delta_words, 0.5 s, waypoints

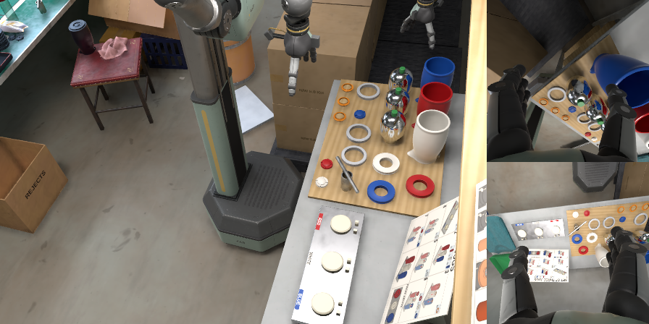R 45 932 1094, -1 100 0, 34 0 94, 126, tips 0 -75 145, 23 74 147, 0 74 147, -23 74 147. L 550 1276 1652, 0 100 0, 46 0 -89, 126, tips 0 73 145, 23 -72 147, 0 -72 147, -23 -72 147. Base. Camera 2300, -10 76 64, 99 12 0

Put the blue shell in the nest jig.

R left 1 up 1 away 3 tipaway 0 L left 2 up 1 away 2 tipaway 0t500500500i500500500m500500500r500500500 B512495483
